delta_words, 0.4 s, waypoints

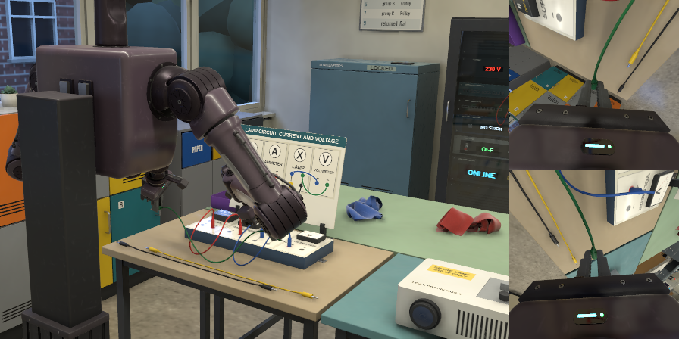R 66 556 1579, 51 85 12, 56 -44 71, 11. L -298 557 1827, -9 84 53, -41 46 -79, 11. Base. Camera 1546, 0 23 97, 100 -2 0

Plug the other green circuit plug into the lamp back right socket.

R right 32 up 28 away 47 tipaway 26 cw 6 tipleft 2 close 11 L right 145 up 27 near 21 tipaway 8 cw 2 tipright 24 close 11 B500500500
